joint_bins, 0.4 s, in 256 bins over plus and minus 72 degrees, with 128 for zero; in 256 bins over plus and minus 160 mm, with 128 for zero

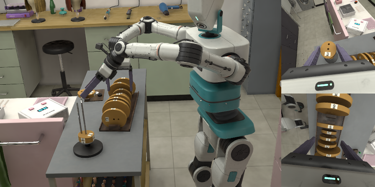R joints 99 54 -99 102 95 -87 -24, 464 -275 122, 0 0 -100, 95 -33 0, 112. L joints 123 24 -116 86 -90 49 46, 661 69 300, 65 -22 -72, -35 -94 -3, 70. Torso joints 403. Base. Camera 725 1531 994, -18 -88 -45, -97 23 -6

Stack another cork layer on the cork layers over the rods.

120 126 119 127 121 142 129 223 124 122 126 117 132 126 121 114 127 128 128 128
